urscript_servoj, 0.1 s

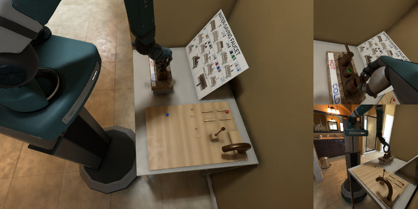R joints -55 49 125 -31 0, 313 392 171, 0 0 -100, 57 82 0, 18, tips 15 29 124, 24 62 126, 7 60 126. Torso joints 891. Base. Camera 408 -139 772, -10 46 -88, 97 26 2
servoj([-0.9657, 0.8568, 2.1879, -0.5486, 0.0025])
rq_move(208)
set_thumb([0.015, 0.029, 0.124])
set_index([0.024, 0.062, 0.126])
set_middle([0.007, 0.060, 0.126])
set_torso([0.891])
set_base([0.000, 0.000, 0.0000])

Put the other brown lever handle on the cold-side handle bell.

servoj([-0.9650, 0.8945, 2.1704, -0.5699, 0.0018])
rq_move(248)
set_thumb([0.017, 0.043, 0.120])
set_index([0.022, 0.054, 0.123])
set_middle([0.006, 0.055, 0.124])
set_base([0.000, 0.000, 0.0001])
